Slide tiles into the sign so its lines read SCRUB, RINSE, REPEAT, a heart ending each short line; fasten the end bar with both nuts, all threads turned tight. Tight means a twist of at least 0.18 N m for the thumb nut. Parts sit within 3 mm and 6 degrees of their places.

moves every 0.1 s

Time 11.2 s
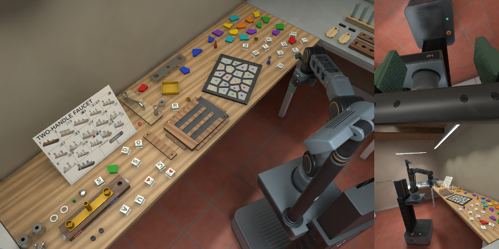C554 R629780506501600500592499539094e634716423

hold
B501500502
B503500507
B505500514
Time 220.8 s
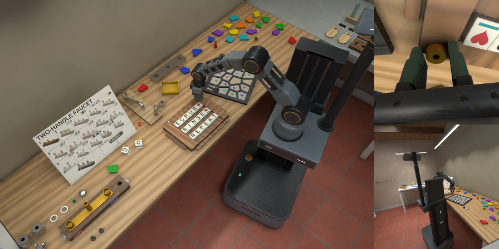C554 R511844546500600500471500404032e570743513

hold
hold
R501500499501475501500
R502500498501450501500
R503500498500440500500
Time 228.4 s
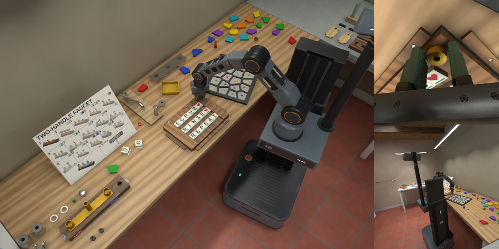C554 R512844546500600500596500528031e571742513

R500500500500438500500
R500500500500438500500
R500500500500439500500
R500500500500439501500
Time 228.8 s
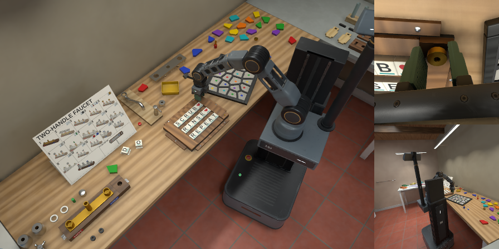C554 R512844546500600500538500593031e571742513

R500500500501439501500
R500500500501438500500
R500500500501438500500
R500500500500438500500
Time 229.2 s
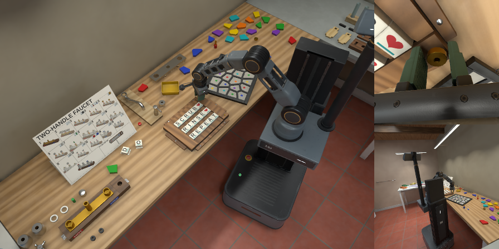C554 R512844546500600500451500587031e571742513

R500500500500439500500
R500500500500439500500
R500500500501438500500
R500499500501439500500
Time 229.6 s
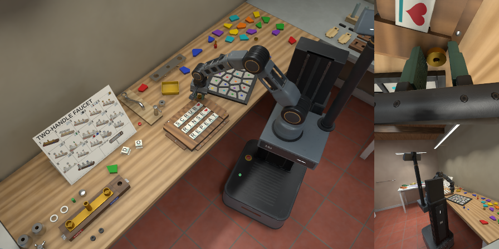C554 R512844546500600500401500517031e571742513

R500499500500443500481
R500500500500463500500
R500501500500485500500
R500500499500496500500
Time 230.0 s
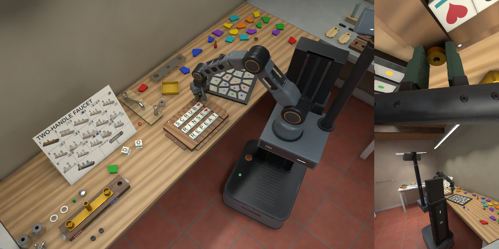C554 R512844546500600500408500462025e571742513

hold
hold
hold
hold
R500500500500525500500
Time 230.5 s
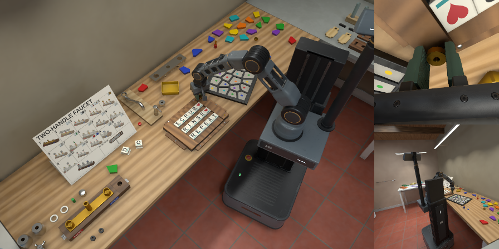C554 R512844546500600500407500464025e571742513

R500500500500550500500
R500500500499561500500
R500500499499561500500
R500500499500562500500
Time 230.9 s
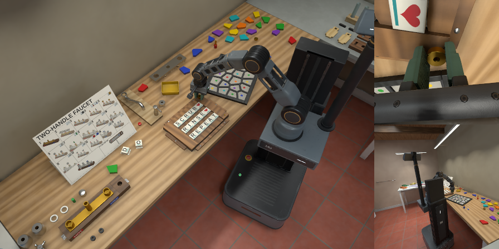C554 R512844546500600500408500539025e571742513

R500500499500561500500
R500500500500561500500
R500500500499562500500
R500500500499562500500
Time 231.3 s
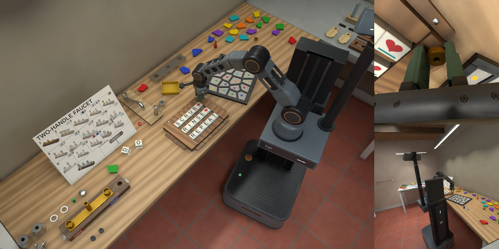C554 R512844546500600500484500599024e571742513

R500500499499562500500
R500500499500561500500
R500500499499561500500
R500500499499561500500
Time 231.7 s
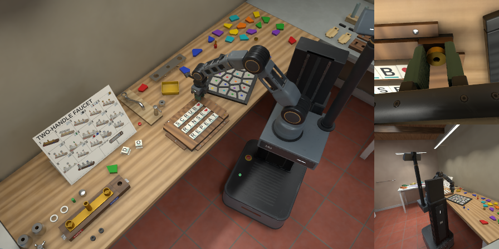C554 R512844546500600500558500582024e571742513

R500500500499562500500
R500500500499562500500
R500499500499561500500
R500499500499561500500
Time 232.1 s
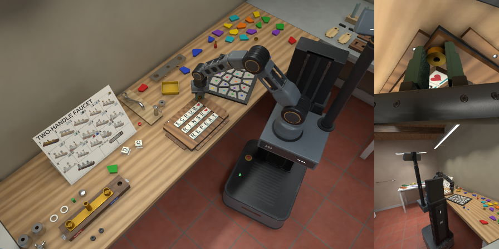C554 R512844546500600500600500506024e571742513

R500499500500562500500
R500499500500562500500
R500499499500561500500
R500499499500561500500
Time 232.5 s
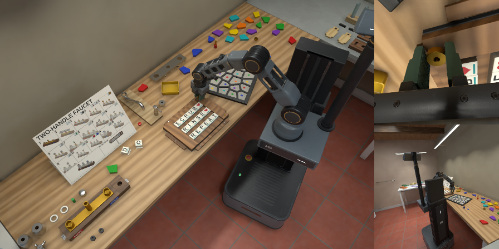C554 R512844546500600500567500425024e571742513

R500499499499561500500
R500499500499562500500
R500499500499558500510
R500499500500538500507
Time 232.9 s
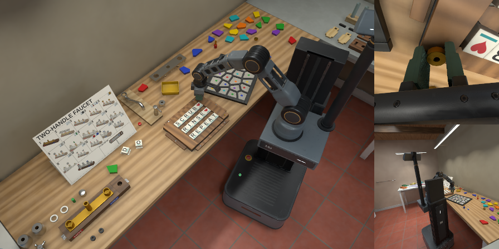C554 R512844546500600500478500402024e571742513

R500499500500515500500
R500499500500503500500
hold
hold
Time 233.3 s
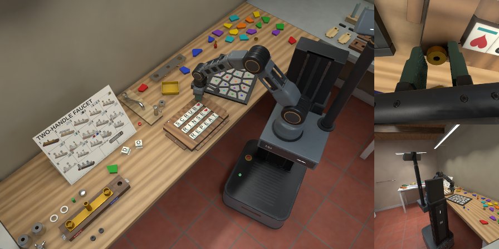C554 R512844546500600500472500404031e571742513

hold
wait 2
R500500499500475500500
R500500499500450500500
R500500500500440500500
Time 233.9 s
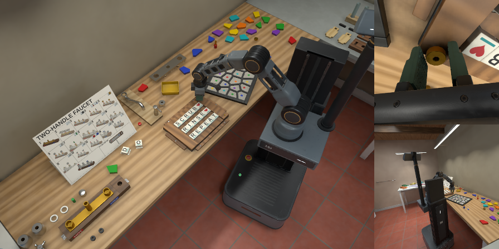C554 R512844546500600500496500400031e571742513

R500500500500439500500
R500500500501438500500
R500500500501438500500
R500500500500439500500
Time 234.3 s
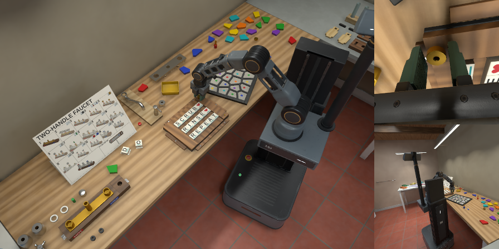C554 R512844546500600500582500443031e571742513

R500500500500439500500
R500500500500439500500
R500500500500438500500
R500500500500438500500
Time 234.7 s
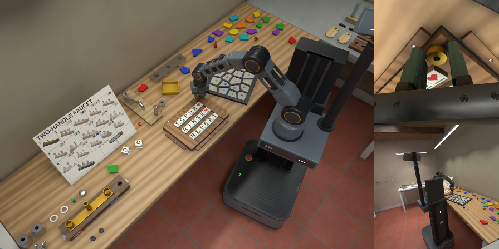C554 R512844546500600500596500528031e571742513

R500500500500439500500
R500500500500439500500
R500500500500439501500
R500500500500439501500
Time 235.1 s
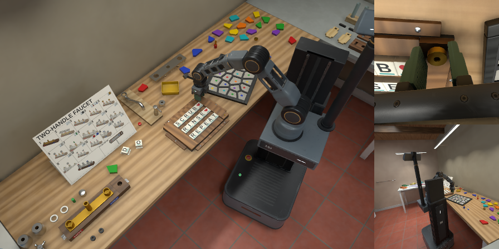C554 R512844546500600500548500588031e571742513

R500499500501439500500
R500500500501438500500
R500500500501438500500
R500500500500439500500
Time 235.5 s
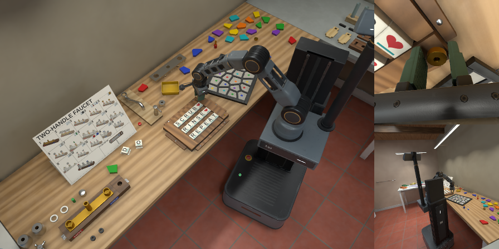C554 R512844546500600500451500587031e571742513

R500500500500439500500
R500500500500438500500
R500500500501438500500
R500500500501439501500
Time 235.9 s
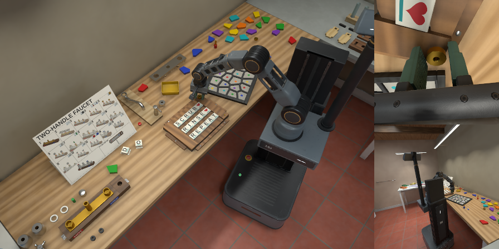C554 R512844546500600500401500516031e571742513

R500500500500443500481
R500499500500463500500
R500500500500485500500
hold
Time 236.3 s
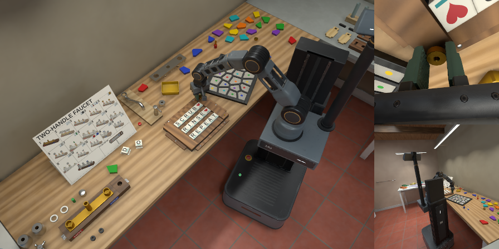C554 R512844546500600500408500461025e571742513

hold
R500500499500500500500
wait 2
R500500500500525500500
R500500500500550500500
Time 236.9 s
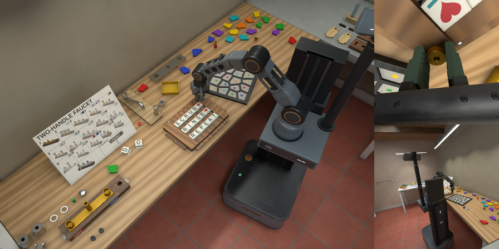C554 R512844546500600500401500484025e571742513

R500500500499561500500
R500500499499561500500
R500500499500561500500
R500500499500561500500
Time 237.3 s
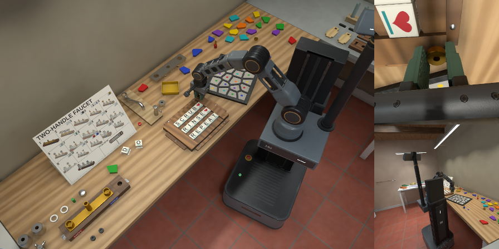C554 R512844546500600500426500567025e571742513

R500500500499561500500
R500500500499562500500
R500500500499562500500
R500500500499561500500
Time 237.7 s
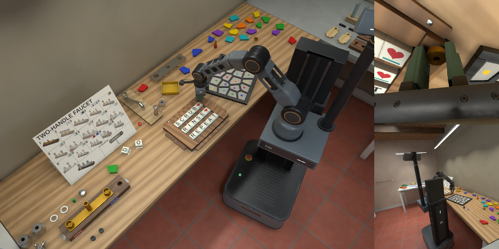C554 R512844546500600500506500600025e571742513

R500500500499561500500
R500500500499561500500
R500500500499562500500
R500500500499562500500
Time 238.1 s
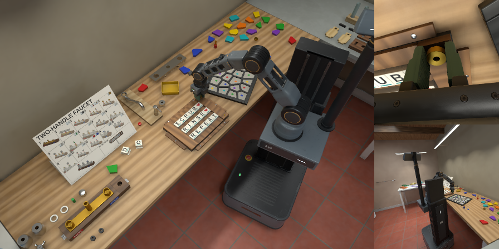C554 R512844546500600500575500566025e571742513

R500500500499561500500
R500499500499561500500
R500499500500561500500
R500499500500561500500
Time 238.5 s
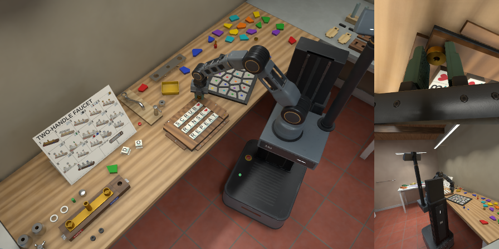C554 R512844546500600500596500473025e571742513

R500499500500562500500
R500499500499562500500
R500499500499562500500
R500499500500561500500
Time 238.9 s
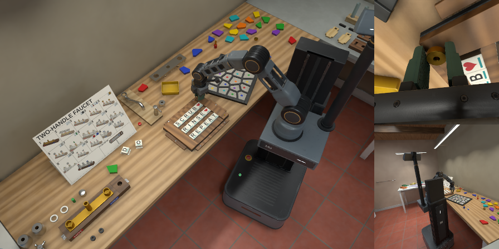C554 R512844546500600500538500408025e571742513

R500499500500561499500
R500499500499557500510
R500499500500538500507
R500499500500516500500
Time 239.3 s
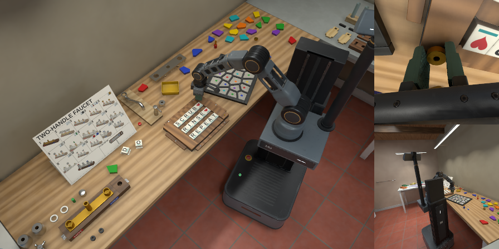C554 R512844546500600500473500404028e571742513

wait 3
R500500499500500500500
hold
R500500500
hold
hold
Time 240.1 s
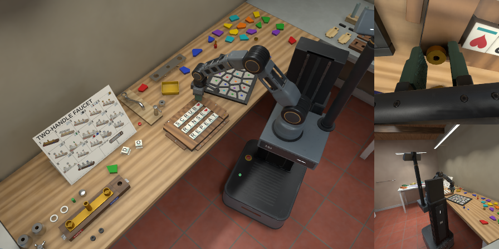C554 R512844546500600500472500404032e571742513

R501500500500475500500
R500500500500450500500
R500500500500439500500
R500500500501439500500
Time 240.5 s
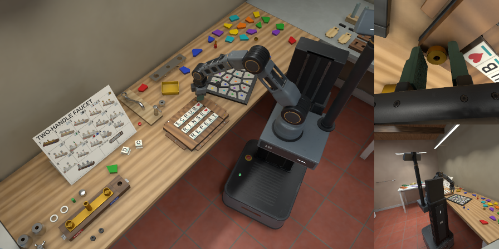C554 R512844546500600500528500404032e571742513

R500500500501439500500
R500500499500439500500
R500500500500438500500
R500500500500438500500
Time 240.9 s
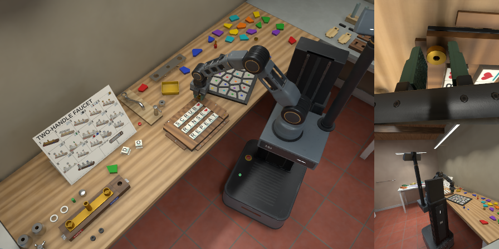C554 R512844546500600500593500462032e571742513

R500500500500439500500
R500500500500439500500
R500500500500438500500
R500500500500438500500
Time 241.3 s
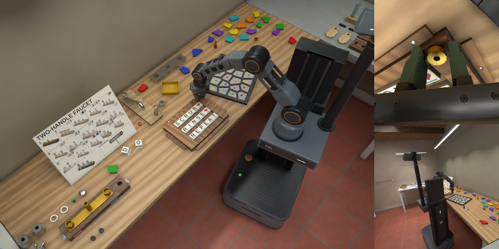C554 R512844546500600500587500549032e571742513

R500500500500439500500
R500500500500439501500
R500500500500439501500
R500500500501439500500
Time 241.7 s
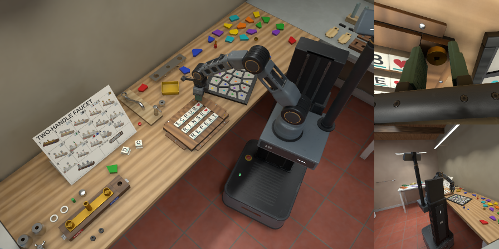C554 R512844546500600499516501599032e571742513

R500500500501439500500
R500500500501438500500
R501499500500438500500
R500499500500439500500
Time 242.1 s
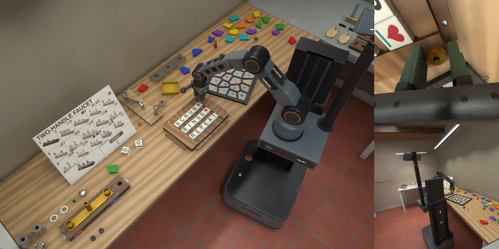C554 R512844546500600500442500581032e571742513

R500500500500439500500
R500501500500439500500
R500500500500438501500
R500500500500442501481
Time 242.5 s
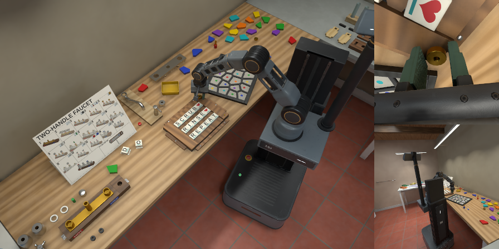C554 R512844546500600500400500494032e571742513

R500500500501463500500
R500500500501485500500
hold
hold
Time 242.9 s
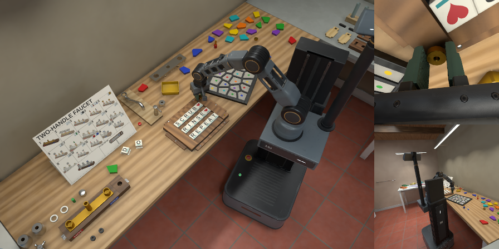C554 R512844546500600500408500461026e571742513

hold
hold
R500499499500525500500
R500499499499550500500
R500499499499561500500
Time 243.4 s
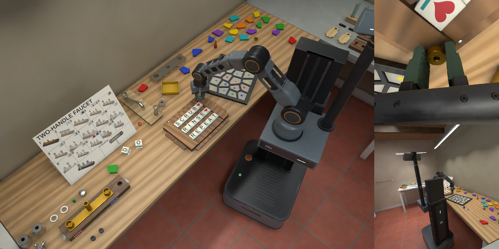C554 R512844546500600500400500495025e571742513

R500499500499561500500
R500499500500562500500
R500499500500561500500
R500499500500561500500
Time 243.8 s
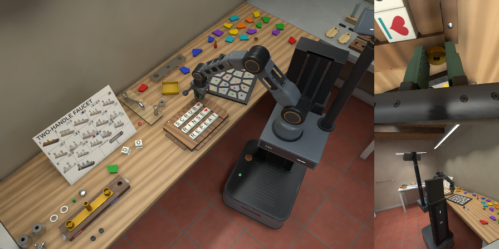C554 R512844546500600500426500567025e571742513

R500499500499561500500
R500499500499562500500
R500499500499562500500
R500499500499562500500
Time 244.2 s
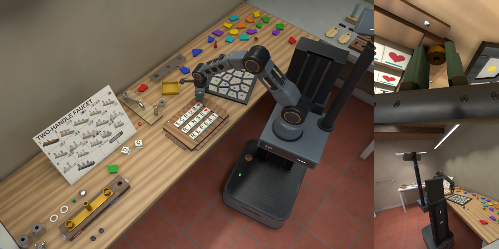C554 R512844546500600500516500599025e571742513

R500499500499562500500
R500499500499561500500
R500499500499561500500
R500499500500562500500
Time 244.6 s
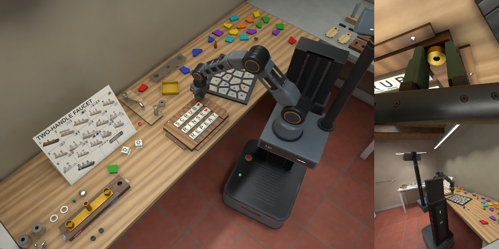C554 R512844546500600500587500548025e571742513

R500499500500562500500
R500499500500561500500
R500499500499562500500
R500499499499562500500
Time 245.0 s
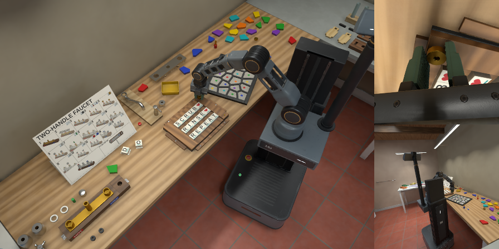C554 R512844546500600500593500462026e571742513

R500500500500562500500
R500500500500562500500
R500500500500562500500
R500500500500562500500
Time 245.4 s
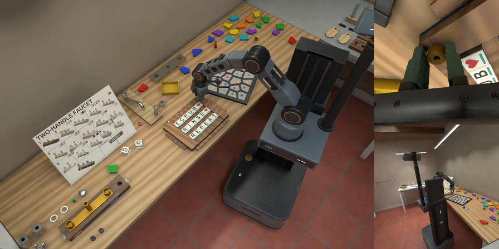C554 R512844546500600500538500408025e571742513

R500500500500558500510
R500500500499538500506
R500500500500516500500
hold
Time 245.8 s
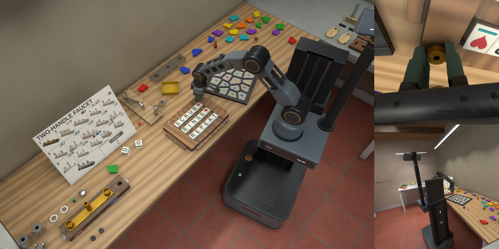C554 R512844546500600500473500404025e571742513

R500500500500501500500
hold
hold
hold
hold
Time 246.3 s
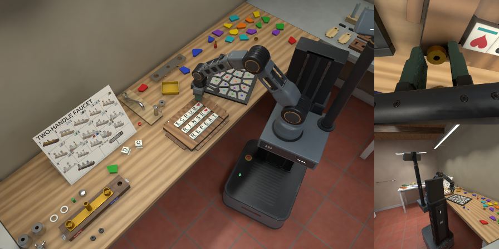C554 R512844546500600500472500404032e571742513

R500492500
R500485500500498500505
R500483500500487500500
R499486502500474500500
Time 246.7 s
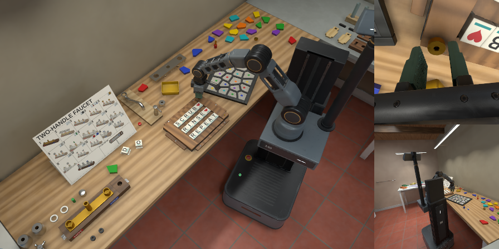C554 R512839546500600500484500401032e573740512

R498488504500465500500
R496489507500461500500
R495492509500460500500
R494495510501460500500
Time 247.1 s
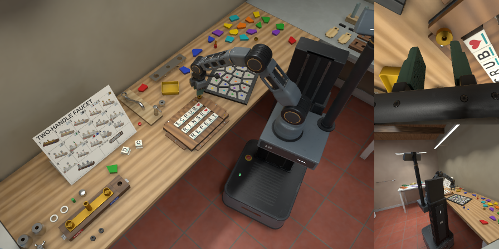C554 R510835549500600500540500408037e573740512

R494497511501460500500
R493498511500460500500
R493499512500460500500
R493499512500460500500
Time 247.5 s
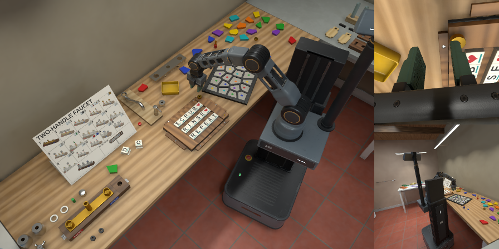C554 R507834554500600500584500446037e571743515

R494499511500460500500
R494499511500460501500
R493500512500460501500
R493500512500460500500
